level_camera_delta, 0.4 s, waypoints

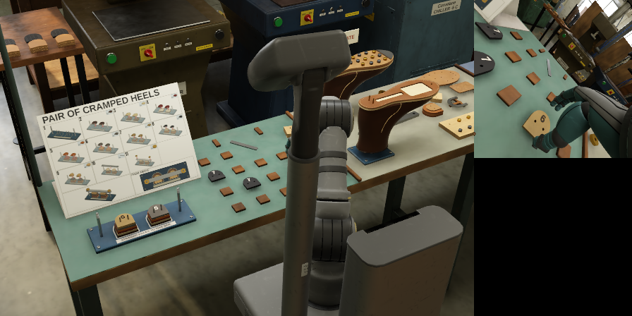R 166 1088 1494, 0 100 0, -45 0 89, 60, tips 12 3 104, 18 76 106, 3 76 105. Base. Camera 1133, -1 59 81, 100 2 0

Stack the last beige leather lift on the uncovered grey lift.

R500526499499501500489t500505500i500498500m500497500 B500500500
